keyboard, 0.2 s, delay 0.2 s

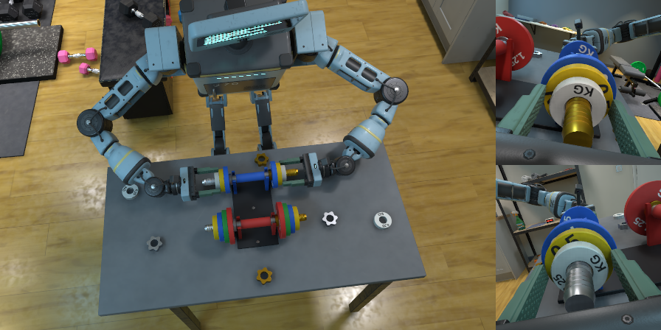R -141 1266 651, 99 0 12, 12 1 -99, 73. L 95 1265 676, -99 1 -11, -11 1 99, 73. Base. Camera 2151, -2 87 49, 100 2 0

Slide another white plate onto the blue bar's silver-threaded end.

R> a28 k2 q1 j6 L> d33 s5 e1 l6
